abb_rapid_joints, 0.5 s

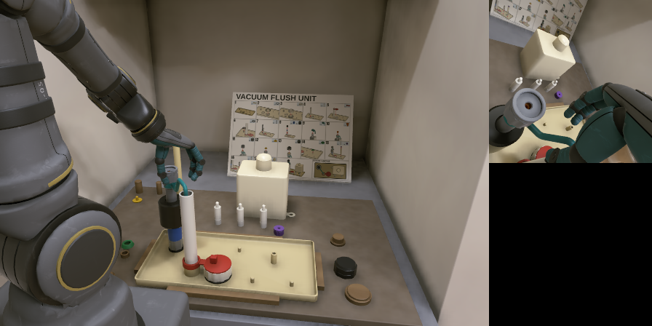R joints 24 -8 34 134 -43 43 92, 399 -21 230, -1 0 -100, 61 -79 0, 43, tips 12 11 104, 18 67 105, 3 67 106. Torso joints 574. Base. Camera -222 -237 541, 91 12 -40, 13 -99 0
MoveAbsJ [23.8,-8.1,33.9,133.7,-42.6,43.5,92.1], vmax, fine, tool0;
g_MoveTo 42.8;
Set_thumb [12.1,11.4,104.2];
Set_index [17.7,66.6,105.2];
Set_middle [3.4,67.0,105.6];
Set_torso [573.8];
Set_base [0.0,0.0,0.0];

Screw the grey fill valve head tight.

MoveAbsJ [28.9,-11.7,33.3,136.1,-39.5,39.7,85.5], vmax, fine, tool0;
g_MoveTo 42.6;
Set_thumb [12.1,11.1,104.2];
Set_index [17.7,66.8,105.2];
Set_middle [3.4,67.1,105.6];
Set_torso [572.8];
